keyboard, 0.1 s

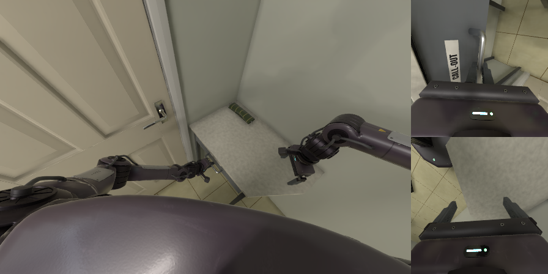R 357 578 205, 0 100 0, 6 0 100, 110. L 39 849 333, 59 69 43, -55 73 -40, 12. Base. Head 9 57. Camera 1531, 0 84 54, 100 0 0

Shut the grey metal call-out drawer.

L> w1 x6
